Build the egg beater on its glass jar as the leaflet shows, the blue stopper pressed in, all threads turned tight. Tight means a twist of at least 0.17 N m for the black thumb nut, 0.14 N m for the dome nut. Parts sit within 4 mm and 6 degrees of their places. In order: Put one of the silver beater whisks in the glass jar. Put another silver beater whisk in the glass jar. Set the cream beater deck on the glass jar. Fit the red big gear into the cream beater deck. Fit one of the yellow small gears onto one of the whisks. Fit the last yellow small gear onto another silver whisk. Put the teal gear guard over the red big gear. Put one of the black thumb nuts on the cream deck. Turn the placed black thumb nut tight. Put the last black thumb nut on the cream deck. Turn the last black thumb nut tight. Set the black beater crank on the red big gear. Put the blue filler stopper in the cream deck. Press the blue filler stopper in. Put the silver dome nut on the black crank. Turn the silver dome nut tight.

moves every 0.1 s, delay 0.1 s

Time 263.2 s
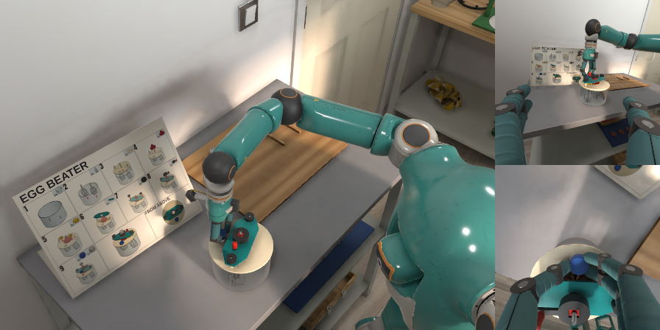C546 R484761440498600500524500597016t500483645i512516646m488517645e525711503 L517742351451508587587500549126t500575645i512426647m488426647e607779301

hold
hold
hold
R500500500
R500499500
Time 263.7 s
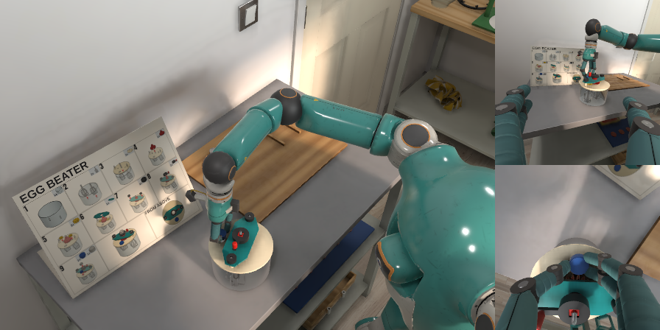C546 R484761440498600500524500597016t500483645i512516646m488517645e525711503 L516742351451508587587500549126t500575645i512426647m488426647e607779301

hold
R500501499
R500504499
R500506499 L500500500
R500507499
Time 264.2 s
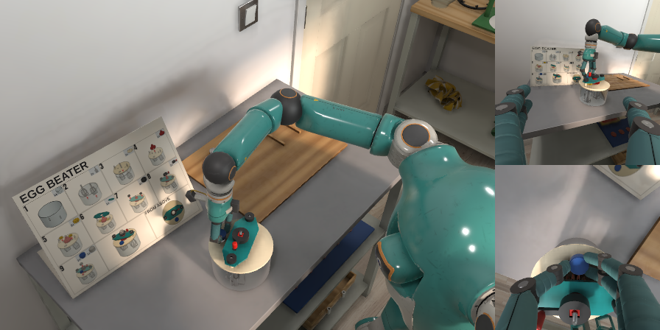C546 R484761440498600500524500597016t500483645i512516646m488517645e525711503 L516742351451508587587500549126t500575645i512426647m488426647e607779301

R500500500
hold
hold
hold
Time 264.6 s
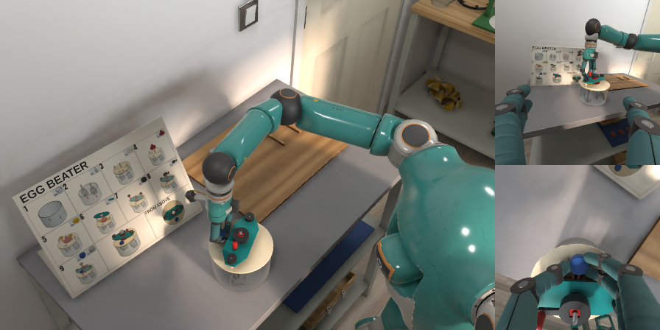C546 R484761440498600500524500597016t500483645i512516646m488517645e525711503 L516742351451508587587500549126t500575645i512426647m488426647e607779301

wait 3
R500500500
R500499500 L500500500
R500500499
R499502499
R499504500
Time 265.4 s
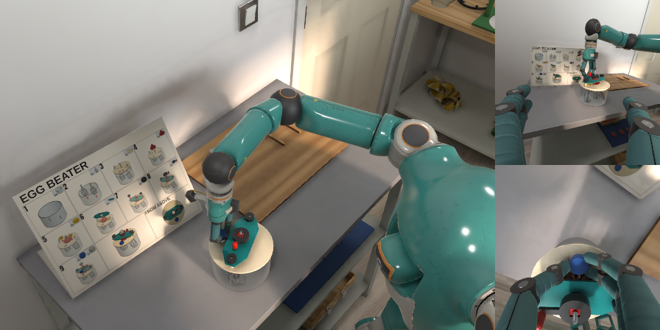C546 R484761440498600500524500597016t500483645i512516646m488517645e525710503 L516742351451508587587500549126t500575645i512426647m488426647e607779301

R500506500
R500507500
R499500500
hold
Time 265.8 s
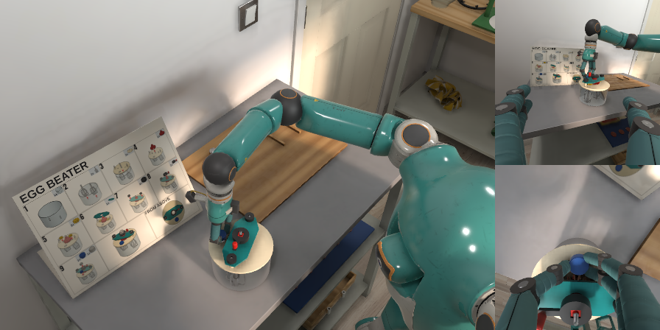C546 R484761440498600500524500597016t500483645i512516645m488517645e525711502 L517742351451508587587500549126t500575645i512426647m488426647e607779301

R500501500
Rt500533481i500471486
hold
hold
hold
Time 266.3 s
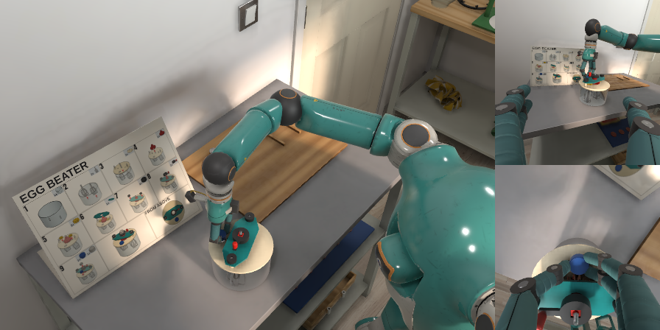C546 R484761440498600500524500597016t500483645i512516646m488517645e525711502 L516742351451508587587500549126t500575645i512426647m488426647e607779301

R500500500
R500499500
R500500500
R500502499
R500504499
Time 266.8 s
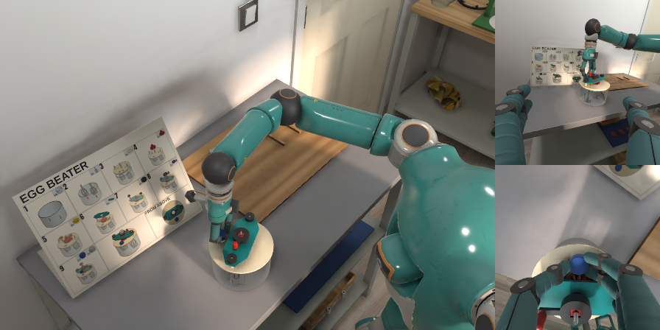C546 R484761440498600500524500597016t500483645i512517646m488517645e525711502 L516742351451508587587500549126t500575645i512426647m488426647e607779301

R500506500 L500500500
R500507500
R499500500
R500500500
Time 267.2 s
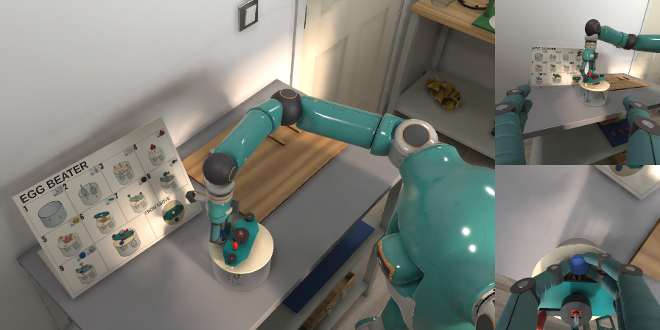C546 R484761439498600500524500597016t500483645i512517646m488517645e525711502 L517741351451508587587500549126t500575645i512426647m488426647e607779301

hold
hold
hold
hold
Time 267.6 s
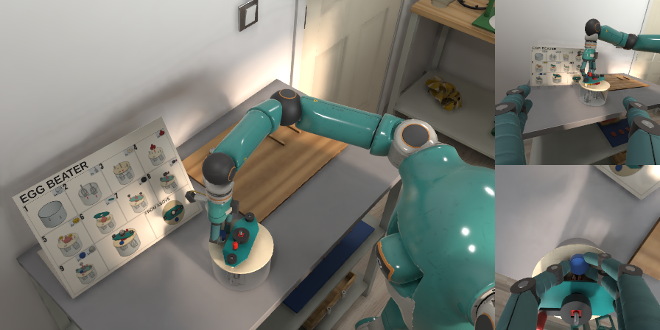C546 R484761439498600500524500597016t500483645i512517646m488517645e524711502 L516741351451508587587500549126t500575645i512426647m488426647e607779301

R500498500
R500496500
hold
hold
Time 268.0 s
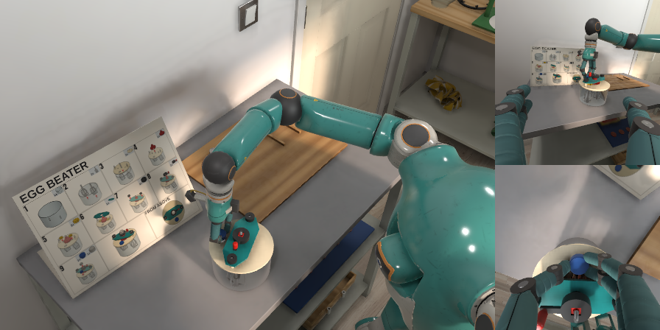C546 R484760439498600500524500597016t500483645i512517646m488517645e525710502 L516741351451508587587500549126t500575645i512426647m488426647e607779301

hold
R499498500
R500498500500501500500
R500498499
hold
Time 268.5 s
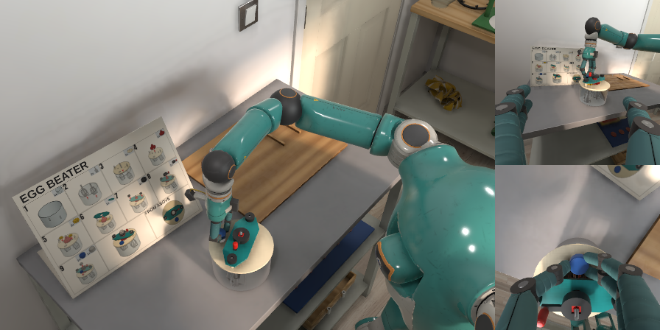C546 R484759439498600500525500597016t500483645i512517646m488517645e524710502 L516741351451508587587500549126t500575645i512426647m488426647e607779301

hold
hold
R500501500
R501502501
R501504501
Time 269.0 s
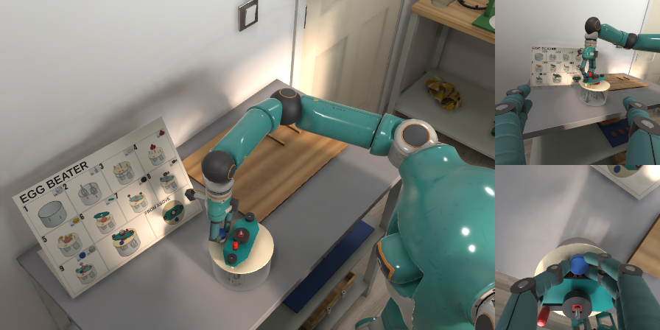C546 R484759439498600500525500597016t500483645i512517646m488517645e524710502 L516741351451508587587500549126t500575645i512426647m488426647e607779301

R501505501
R501506500
R500506500
R500506500
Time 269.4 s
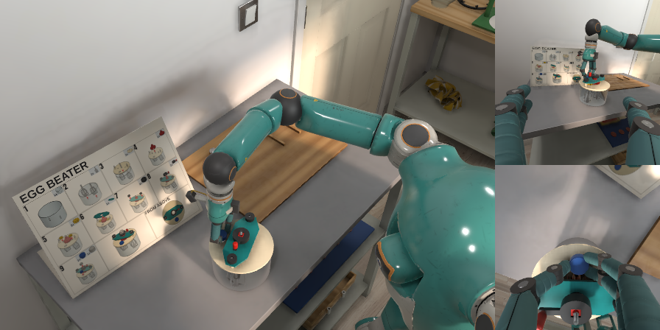C546 R484761440498600500525500597016t500483645i512517646m488517645e525711503 L516741351451508587587500549126t500575645i512426647m488426647e607779301

R500507500500500500500
R500500500
hold
hold
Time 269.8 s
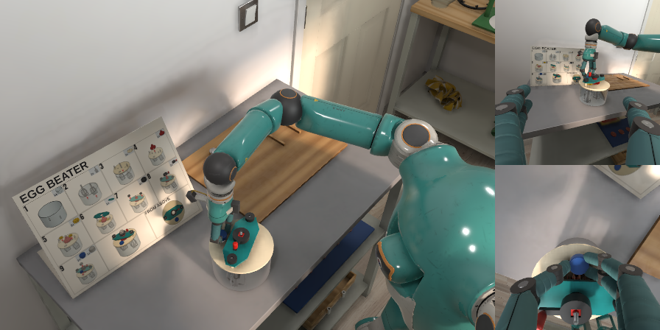C546 R484761440498600500525500597016t500483645i512517646m488517645e525711502 L516742351451508587587500549126t500575645i512426647m488426647e607779301

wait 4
R500499500
hold
R499501499
R499503499
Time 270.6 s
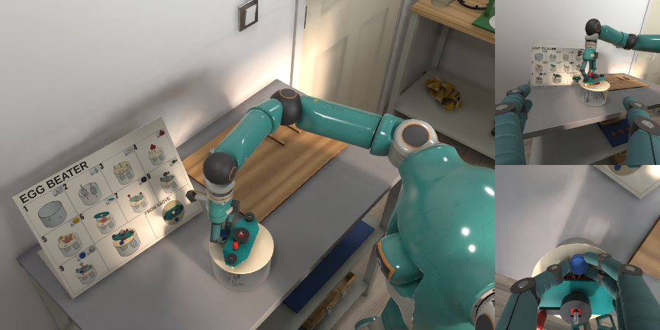C546 R484761440498600500525500597016t500483645i512517646m488517645e525711503 L516741351451508587587500549126t500575645i512426647m488426647e607779301

R500505499
R500506500
R500505500
R500503500
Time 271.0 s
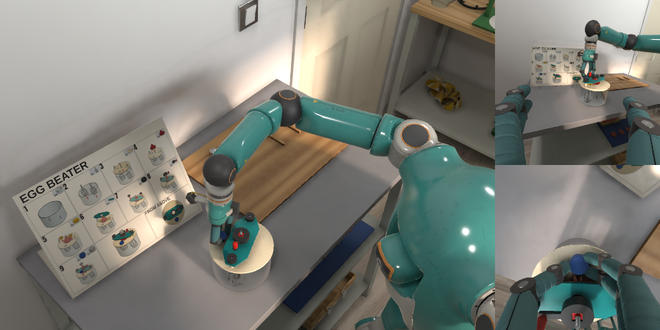C546 R484762439498600500525500597016t500483645i512517646m488517645e524711502 L516741351451508587587500549126t500575645i512426647m488426647e607779301

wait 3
R500502501
hold
R500501500
hold
hold
Rt500518492i500484494m500485494
Rt500501500i500499500m500499500
Rt500499500i500501500m500501500
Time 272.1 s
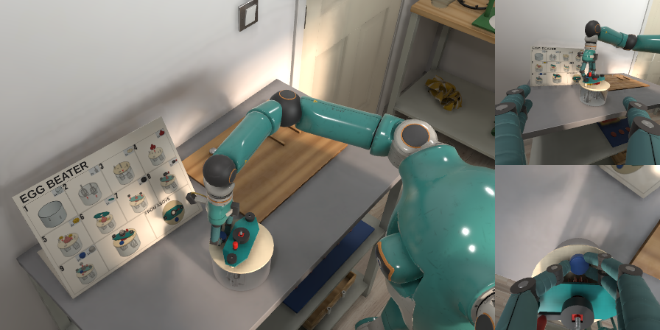C546 R484762439498600500525500597017t500483645i512517646m488517645e524711502 L516741351451508587587500549126t500575645i512426647m488426647e607779301

Rt500498500i500503500m500503500
Rt500497500i500503500m500503500
hold
Rt500498500i500502500m500502500
hold
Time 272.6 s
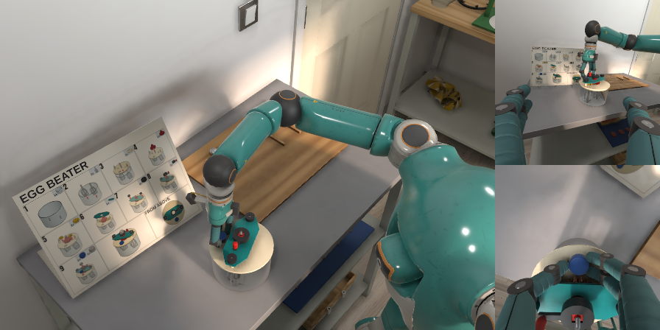C546 R484762439498600500525500597024t500479645i512520646m488520646e524711502 L516741351451508587587500549126t500575645i512426647m488426647e607779301

Rt500499499m500502500
hold
R500499501
R500497501i500501500
R500495500t500500501
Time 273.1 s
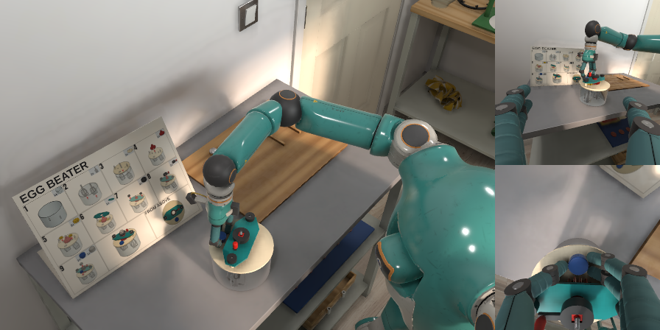C546 R484762439498600500525500597026t500478644i512521646m488522645e524711502 L516742351451508587587500549126t500575645i512426647m488426647e607779301

R500492499t500499501i500501500m500500501
R500492499m500501501
R500493499
R499496500t500499500 L500500500
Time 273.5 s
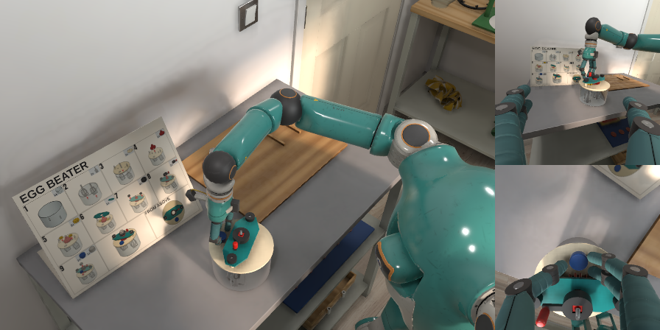C546 R484759439498600500525500597028t500477645i512522646m488522646e524710502 L516741351451508587587500549126t500575645i512426647m488426647e607779301

hold
R500500500i500501500
hold
hold
Rt500504500i500496500m500495500
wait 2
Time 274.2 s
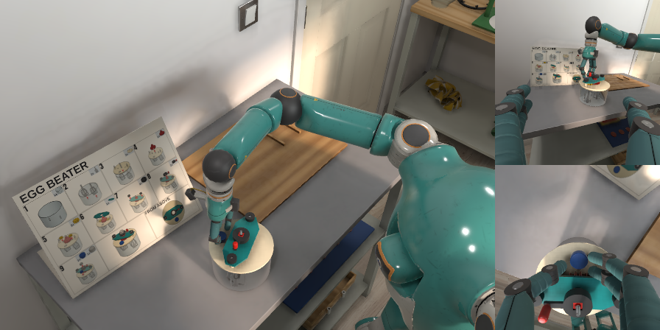C546 R484758439498600500525500597028t500477645i512522646m488522646e524710502 L516741351451508587587500549126t500575645i512426647m488426647e607779301

Rt500504500i500496500m500495500
Rt500504500i500496500m500495500
hold
Rt500504500i500496500m500495500
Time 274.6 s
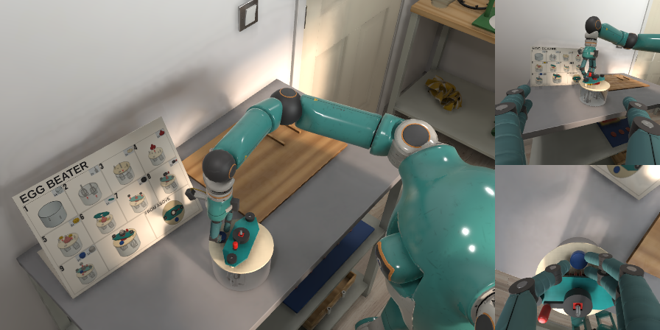C546 R484758439498600500525500597018t500482645i512517646m488516646e524710502 L516741351451508587587500549126t500575645i512426647m488426647e607779301

Rt500504500i500496500m500495500
Rm500495500
Rt500504500i500496500m500495500
Rt500504500i500496500m500495500
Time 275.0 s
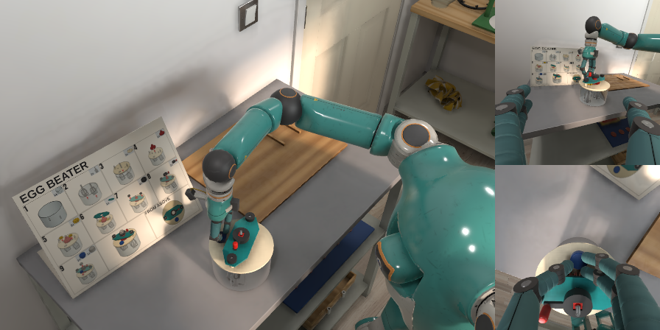C546 R484758439498600500525500597009t500486645i512513646m488511647e524710502 L516741351451508587587500549126t500575645i512426647m488426647e607779301

Rm500495500
Rt500504500i500496500m500496500
Rt500504501i500496501
R500501500i500496501
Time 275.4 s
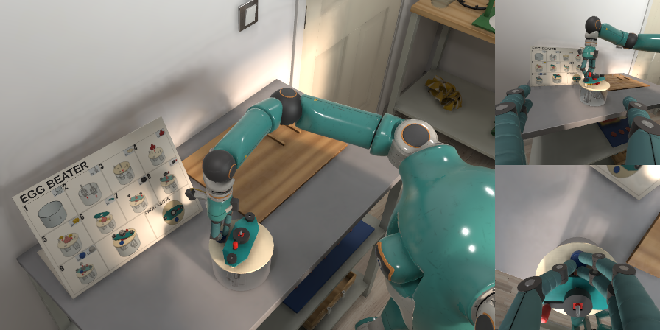C546 R484759439498600500525500597000t500490645i512510646m488506647e524710502 L516741351451508587587500549126t500575645i512426647m488426647e607779301

R500502500t500503500i500496500
R500504500t500505497i500496498m500495498
R500505499t500512494i500491496m500490496
R500506499t500519490i500486493m500485493
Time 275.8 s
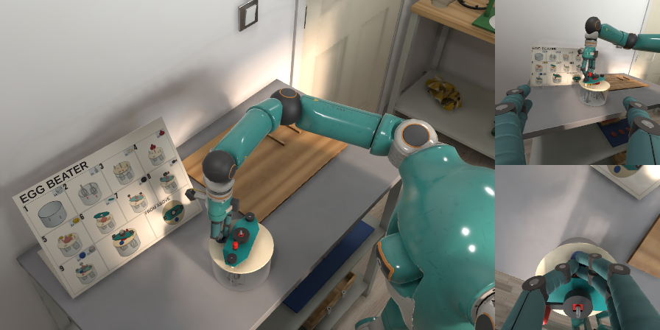C546 R484759439498600500525501597000t500494645i512505647m488504646e524710502 L516741351451508587587500549126t500575645i512426647m488426647e607779301

R500506499t500519490i500486493m500485493
R500507500t500517490m500486493
hold
hold
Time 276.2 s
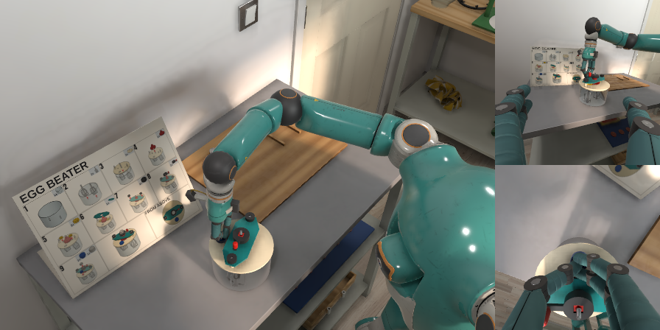C546 R484760439497600500525501597000t500498644i512502645m488501645e524710502 L517741351451508587587500549126t500575645i512426647m488426647e607779301

R500508500
R500509500
R500511500
R500512500
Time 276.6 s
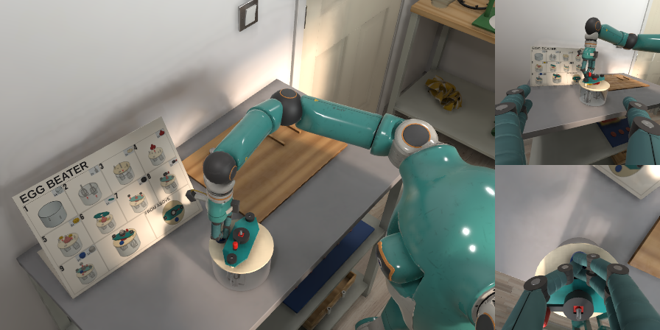C546 R484760439497600500525501597000t500498643i512502645m488501645e524710502 L517741351451508587587500549126t500575645i512426647m488426647e607779301

hold
R500512500
Rm500487494
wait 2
R500510500t500509495i500494497m500493497
R500507500t500496500i500505500m500505500
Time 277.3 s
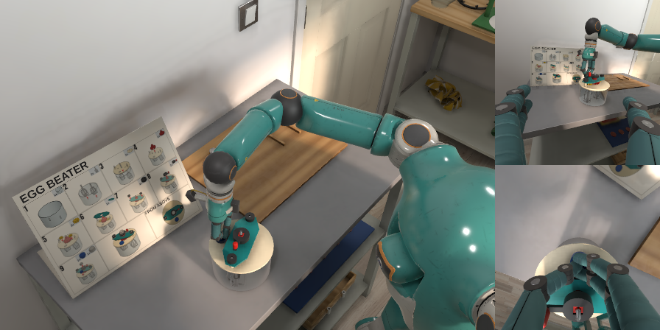C546 R484760439497600500525501597000t500498643i512502645m488501645e524711502 L517742351451508587587500549126t500575645i512426647m488426647e607779301

R500505500t500487502i500512502m500513502
R500502500t500486502i500512502m500513502
R500496500t500486504m500512503
R500489501i500509502m500510502
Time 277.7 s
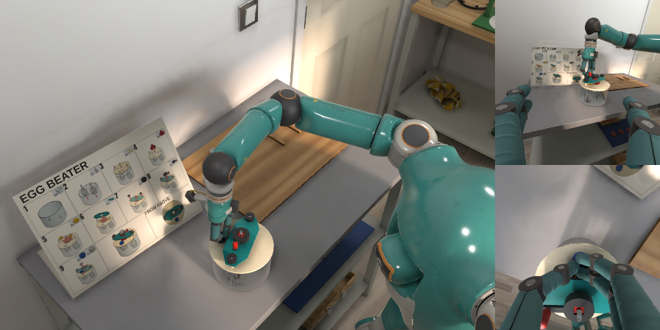C546 R484760439498600500525501597000t500491643i512508645m488507644e524710502 L516742351451508587587500549126t500575645i512426647m488426647e607779300

R500483500t500498501
R500482500i500502501m500502501
R501486500
R500490500i500499500m500499500
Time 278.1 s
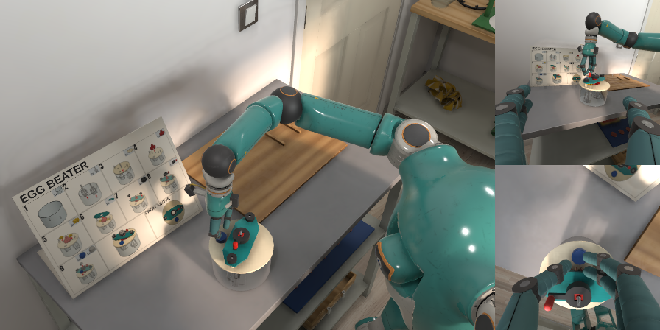C546 R484754439498600500525501597016t500483646i512516647m488516646e524708501 L517741351451508587587500549126t500575645i512426647m488426647e607779300

R500495500
hold
hold
hold
hold
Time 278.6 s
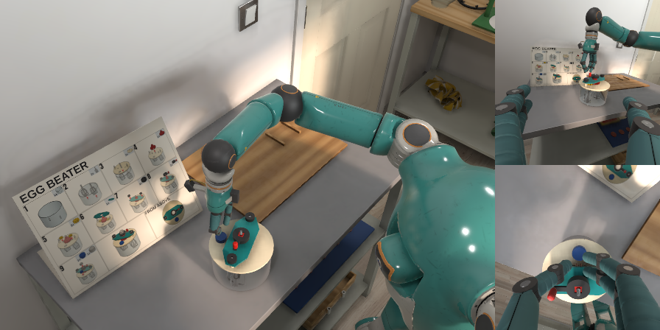C546 R484751439498600500525500597015t500484646i512515647m488515647e524706501 L516741351451508587587500549126t500575645i512426647m488426647e607779301

hold
R500502500
hold
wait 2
R499494511500499500500t500492500i500508500m500508500
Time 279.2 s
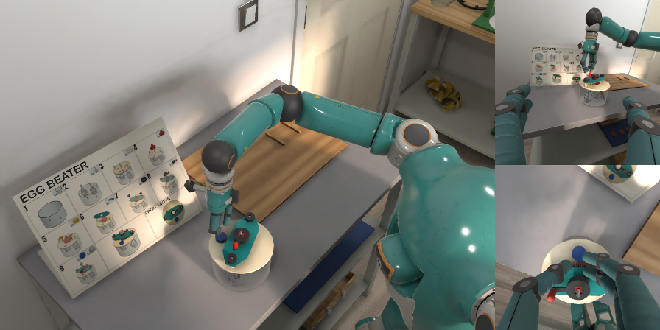C546 R484751439498600500525500597015t500484646i512515647m488515647e524706501 L516741351451508587587500549126t500575645i512426647m488426647e607779301

R497488524500498500500t500488500i500512500m500512500
R496488539500497500500i500511500m500511500
R495494548500495500500
R495503553500492500500
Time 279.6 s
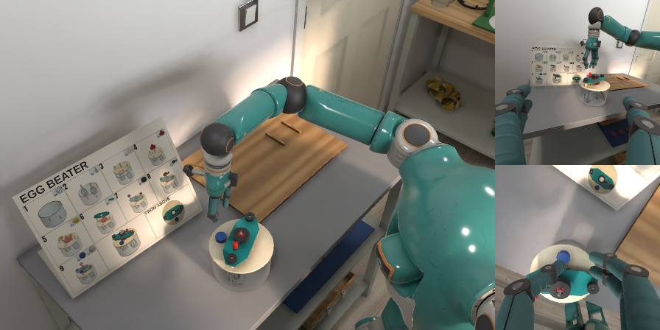C546 R482747451498600500522500598035t500473646i512525647m488525647e527705507 L516741351451508587587500549126t500575645i512426647m488426647e607779301

R495509554500490499500
R495513554501489499500
R494513553501488499500
R494513553500488500500
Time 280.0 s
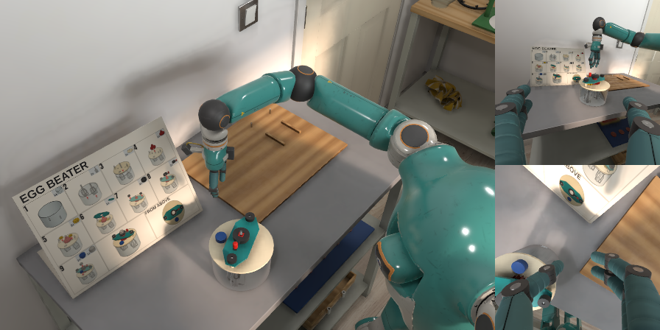C546 R480751474499600500507500600038t500472646i512527647m488527647e535706521 L516741351451508587587500549126t500575645i512426647m488426647e607779301

R495513553500489500500
R495513554501489500500
R495513553501488500500
R495512553501488499500e514499512
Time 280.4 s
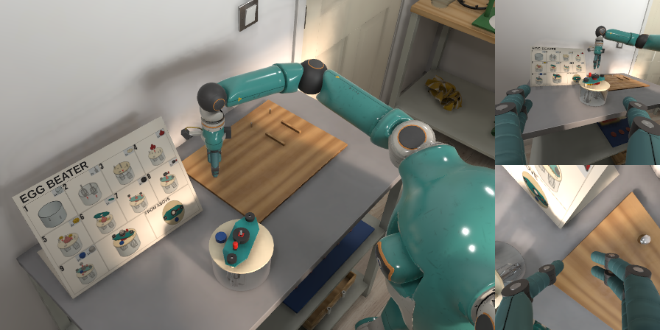C546 R478756497499600500490500599038t500472646i512527647m488527647e543707530 L516741351451508587587500549126t500575645i512426647m488426647e607779301

R495512553500489499500e510499509
R494514553500490500500
R495518551501491500500
R495521546501492500500
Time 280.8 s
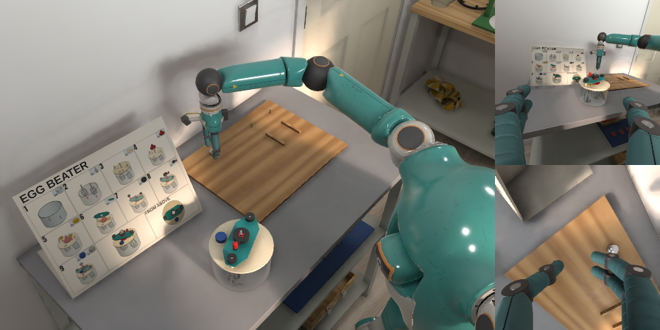C546 R475762520500600500474500597038t500472646i512527647m488527647e548708535 L516742351451508587587500549126t500575645i512426647m488426647e607779301

R496525539500494500500
R497525529500496500500
R498522520
R499517512
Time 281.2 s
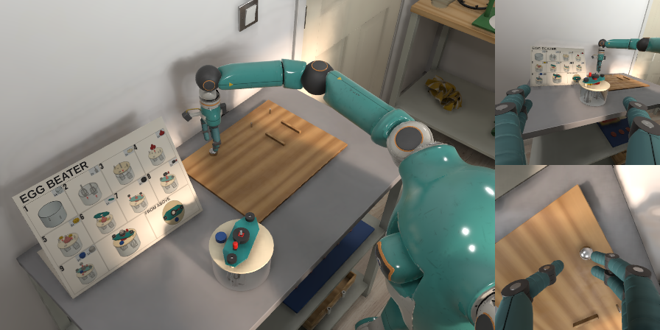C546 R474772535501600500467501594038t500472646i512527647m488527647e549712535 L516741351451508587587500549126t500575645i512426647m488426647e607779301

R499512509
R500506505
hold
hold
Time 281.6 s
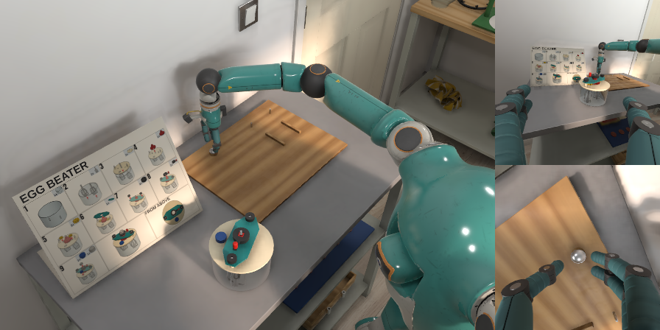C546 R474777539501600500467500594038t500472646i512527647m488527647e548714535 L516741351451508587587500549126t500575645i512426647m488426647e607779301

hold
hold
hold
R500499500
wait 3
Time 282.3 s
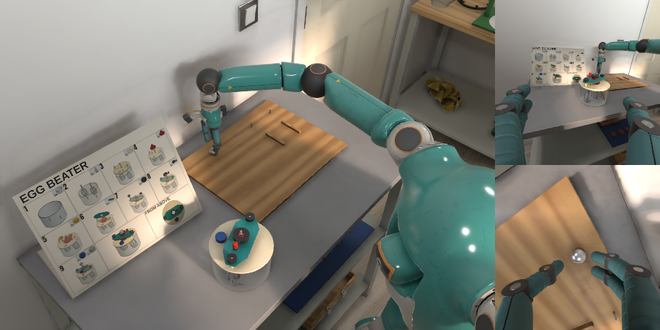C546 R474776538501600500467500594038t500472646i512527647m488527647e548714535 L516741351451508587587500549126t500575645i512426647m488426647e607779301

R499504500
R499509499
R500515499501500500500
R500517500
R500513500
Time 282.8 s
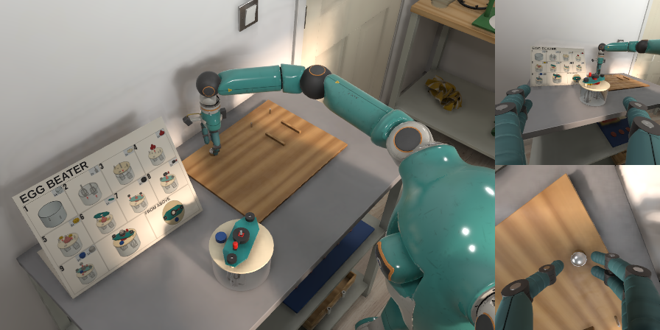C546 R474780538501600501467500594038t500472646i512527647m488527647e548715535 L516741351451508587587500549126t500575645i512426647m488426647e607779301

R500508500
R500504500
R500503500
R500502500
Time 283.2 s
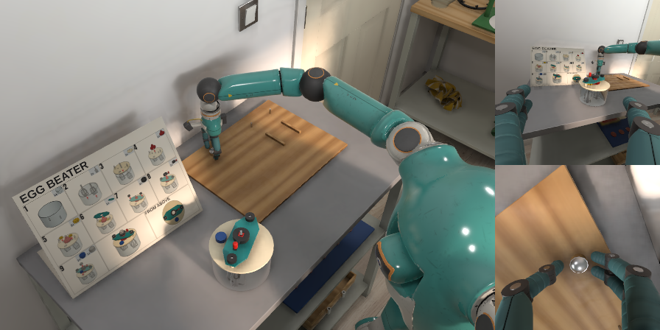C546 R474784538501600501467499594038t500472646i512527647m488527647e548717535 L516741351451508587587500549126t500575645i512426647m488426647e607779301

hold
hold
hold
Rt500506500i500494500m500495500
hold
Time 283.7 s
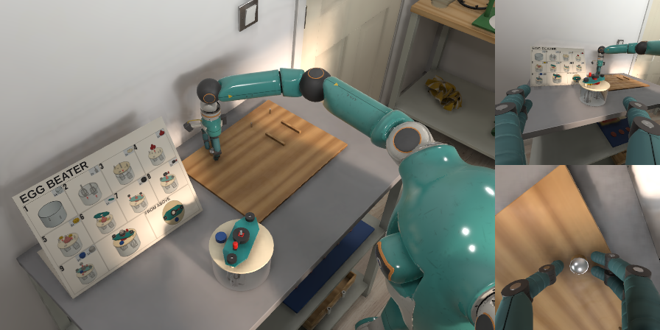C546 R474785538501600501467499594038t500472646i512527647m488527647e548717535 L516741351451508587587500549126t500575645i512426647m488426647e607779301

Rt500506500m500495500
Rt500506500i500494500m500495500
Rt500506500i500494500m500495500
Rt500506500i500494500m500495500
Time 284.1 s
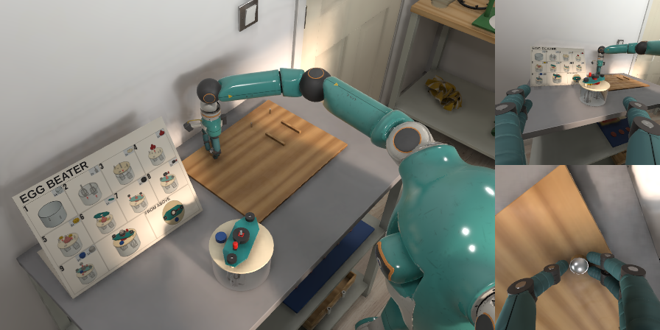C546 R474785538501600501467499594024t500479646i512520647m488521647e548717535 L516741351451508587587500549126t500575645i512426647m488426647e607779301

Rt500506500i500494500m500495500
Rt500502499i500499499m500499499
Rt500507497i500495498m500495498
Rt500512495i500491496m500491497
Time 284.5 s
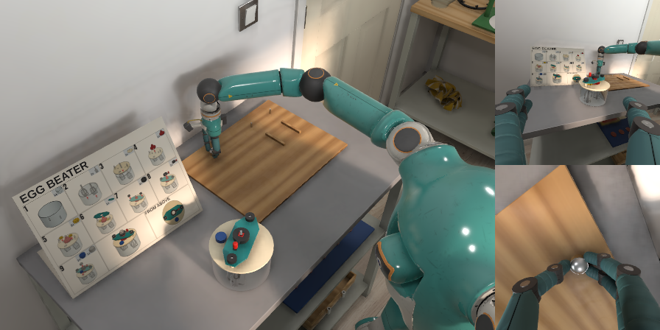C546 R474785538501600501467499594019t500482646i512517647m488519647e548717535 L516741351451508587587500549126t500575645i512426647m488426647e607779301

Rt500516493i500488495m500488496
hold
R500497500i500488496
R500492500m500488496
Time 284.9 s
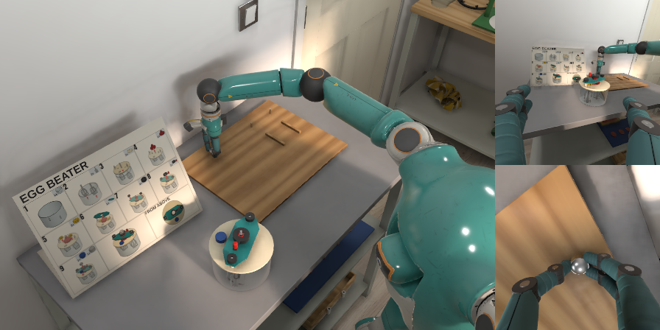C546 R474785538501600501467499594016t500484645i512516646m488518646e548717535 L516741351451508587587500549126t500575645i512426647m488426647e607779301

R500488500
R501488500
R501491500499500500500
R500495500
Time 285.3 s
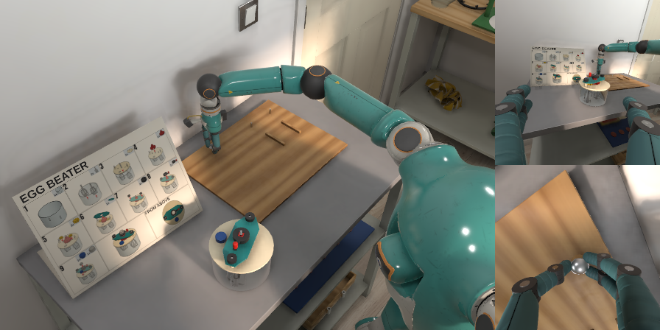C546 R474780538500600501467499594016t500484645i512516646m488518646e548716535 L516741351451508587587500549126t500575645i512426647m488426647e607779301

hold
R500500500
hold
R501495497
R502484491
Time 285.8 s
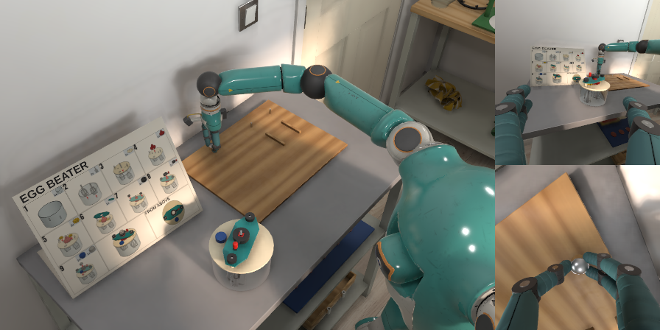C546 R474779538501600500467500594016t500484645i512516646m488518646e548715535 L516741351451508587587500549126t500575645i512426647m488426647e607779301

R504472482500497500500
R506462473500493500500
R508462464500488500500
R510469457500485500500
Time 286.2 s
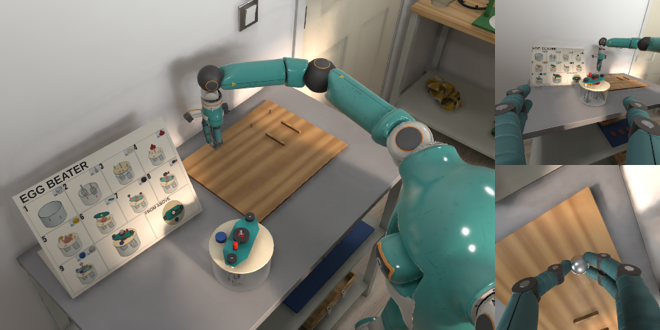C546 R476766529500600500460500592016t500484645i512516646m488518646e550711536 L516741351451508587587500549126t500575645i512426647m488426647e607779301

R511478452500480499500
R511483450500475499500
R511485448500471500500e494493494
R512486448500469500500
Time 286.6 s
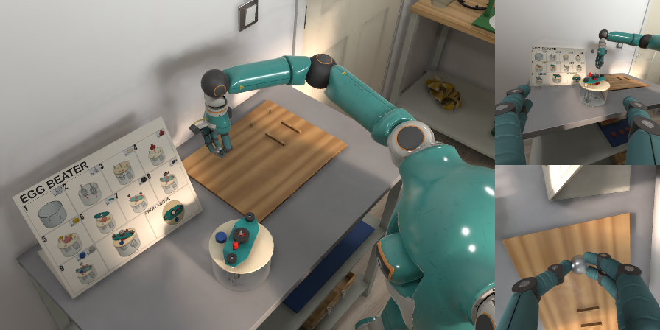C546 R481757509500600501433500574016t500484645i512516646m488518646e550707536 L516741351451508587587500549126t500575645i512426647m488426647e607779301

R512486448500469500500
R512488448500469499500
R511486448499470499500
R512486448499470500500
